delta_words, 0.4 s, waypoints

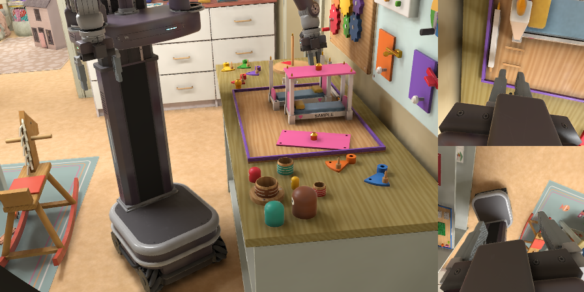R -370 413 1284, 0 100 0, -84 0 -54, 94. L 344 570 1761, 10 97 -23, -99 9 -6, 19. Base. Camera 667, -3 45 89, 100 7 0

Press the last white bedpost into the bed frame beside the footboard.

R right 0 L right 52 down 44 near 23 tipaway 4 tipright 4 B500500500
